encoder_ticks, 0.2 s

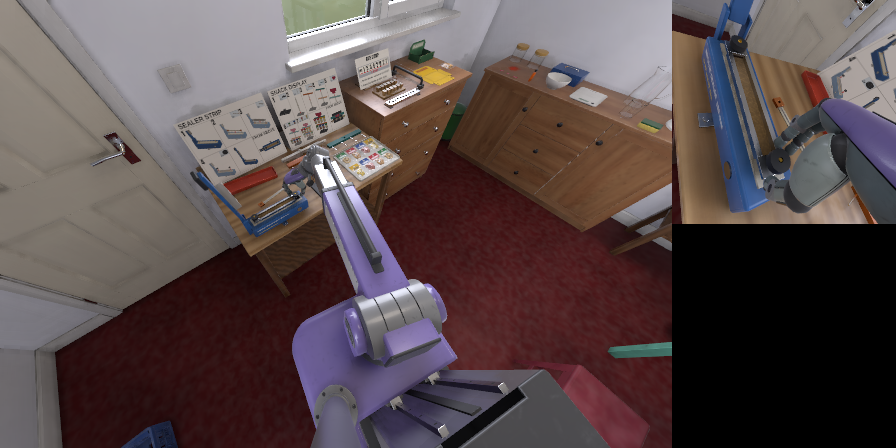R joints 8 83 108 35 -69 -72, 676 24 89, -2 0 -100, 56 83 -1, 34, tips 14 23 122, 24 72 123, 6 72 123, -8 31 78, -18 32 69. Torso joints 664. Base. Camera 20 141 831, 49 -23 -84, -43 -90 0
2134,2991,108,2446,1260,1228,34,14,23,122,24,72,123,6,72,123,-8,31,78,-18,32,69,664,0,0,2048

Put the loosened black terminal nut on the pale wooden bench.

2094,2983,58,2303,1463,1599,34,15,23,122,24,72,123,6,72,123,-8,31,78,-18,32,71,664,0,0,2048
